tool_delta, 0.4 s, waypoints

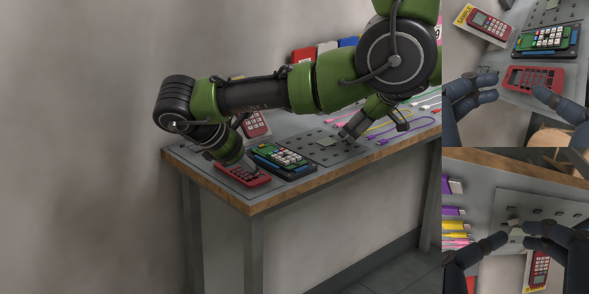R 285 512 1131, -52 81 26, -52 -6 -85, 17, tips 0 -18 130, 12 16 131, -12 16 131. L 13 450 951, 19 52 83, 68 55 -49, 40, tips 0 29 130, 12 -28 131, -12 -28 131. Base. Camera 534, -1 42 91, 100 3 0

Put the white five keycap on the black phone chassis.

R494502490500500500501t500500500i500500500m500500500 Lt500500500i500500500m500500500 B500500500
